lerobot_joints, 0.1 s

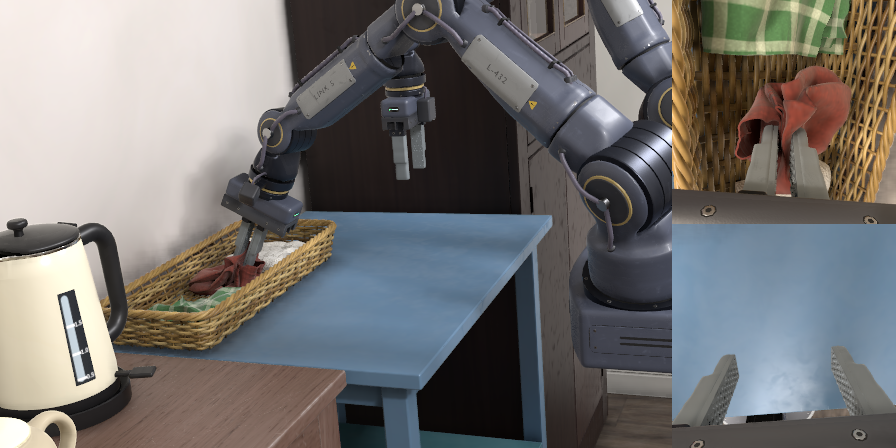R joints -13 30 3 92 -23 65 27, 481 -139 932, 0 0 -100, 0 -100 0, 70. L joints -26 57 -27 72 -4 31 103, 675 105 846, 44 0 -90, 90 0 44, 9. Torso joints 450. Base. Camera -159 1558 1337, 41 -88 -26, -91 -39 -10
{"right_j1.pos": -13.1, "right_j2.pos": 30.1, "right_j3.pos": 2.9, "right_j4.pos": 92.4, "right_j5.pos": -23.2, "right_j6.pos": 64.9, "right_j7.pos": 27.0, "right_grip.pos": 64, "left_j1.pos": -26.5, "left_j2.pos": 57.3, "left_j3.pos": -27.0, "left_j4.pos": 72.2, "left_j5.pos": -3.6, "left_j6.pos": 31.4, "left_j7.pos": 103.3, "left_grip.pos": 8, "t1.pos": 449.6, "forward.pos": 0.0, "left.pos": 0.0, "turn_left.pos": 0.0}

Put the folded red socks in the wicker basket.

{"right_j1.pos": -13.0, "right_j2.pos": 30.1, "right_j3.pos": 2.9, "right_j4.pos": 92.4, "right_j5.pos": -23.2, "right_j6.pos": 64.8, "right_j7.pos": 26.9, "right_grip.pos": 64, "left_j1.pos": -27.5, "left_j2.pos": 57.6, "left_j3.pos": -27.9, "left_j4.pos": 76.7, "left_j5.pos": -4.0, "left_j6.pos": 26.2, "left_j7.pos": 104.5, "left_grip.pos": 6, "t1.pos": 449.6, "forward.pos": 0.0, "left.pos": 0.0, "turn_left.pos": 0.0}
